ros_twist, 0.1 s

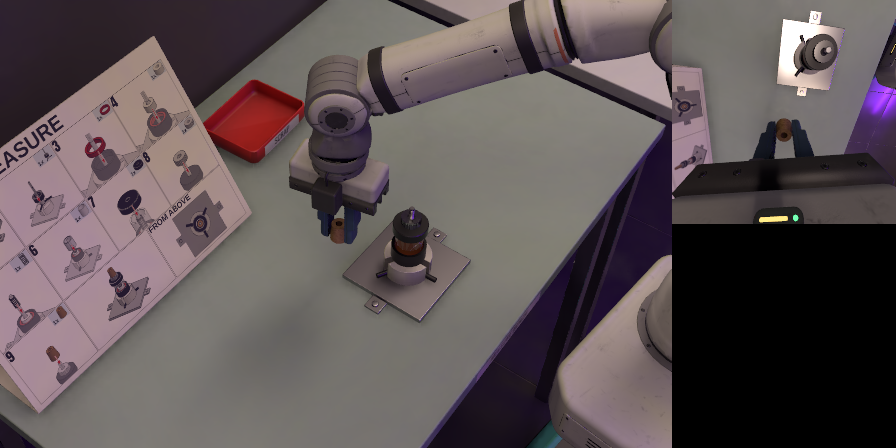R 441 322 161, 0 0 -100, -95 -33 1, 21. Base. Camera -106 903 1108, 45 -47 -76, -73 -69 0

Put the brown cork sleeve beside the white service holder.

twist: {linear: {x: 0.018, y: 0.084, z: -0.215}, angular: {x: -0.01, y: -0.01, z: -2.10}}
gripper: {position: 0.009}
cmd_vel: {linear: {x: 0.000, y: 0.000}, angular: {z: 0.00}}
